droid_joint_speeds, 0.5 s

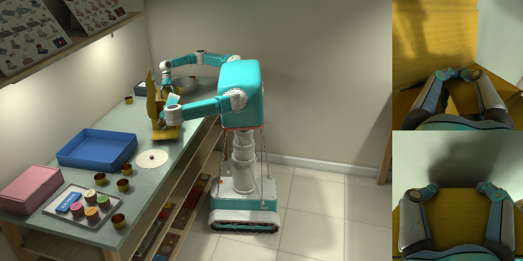R joints 77 57 -62 89 111 -75 -98, 511 -170 84, -7 48 -87, -78 52 35, 91, tips 0 -52 123, 53 0 123, 0 52 123, -51 0 123. L joints 84 45 -80 111 -122 79 135, 504 123 20, 45 0 -89, 61 73 31, 6, tips 0 9 123, 7 0 122, 0 -11 124, -8 0 122. Torso joints 336. Base. Camera -28 1883 1084, 15 -84 -52, -99 -13 -8

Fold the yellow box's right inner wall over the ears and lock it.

[0.25, -0.21, -0.06, 0.01, -0.08, -0.08, 0.33, 0.29, 0.000, 0.000, 0.000, -0.002, 0.000, 0.000, 0.000, 0.000, 0.000, 0.000, 0.000, 0.000, -0.01, -0.01, 0.00, -0.01, -0.01, 0.00, 0.00, 1.00, 0.000, 0.000, 0.000, 0.000, 0.000, 0.000, 0.000, 0.000, 0.000, 0.000, 0.000, 0.000, 0.004, 0.000, 0.000, 0.000]
